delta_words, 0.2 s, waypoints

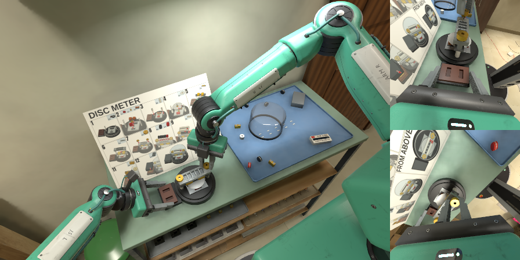R -8 655 405, -5 99 -13, 93 0 -36, 21. L -150 734 342, 75 57 34, 41 0 -91, 72. Base. Camera 763, -5 76 64, 100 7 0

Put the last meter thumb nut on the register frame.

R left 1 down 4 away 1 close 21 L right 0 tipaway 0 close 10 B500500500
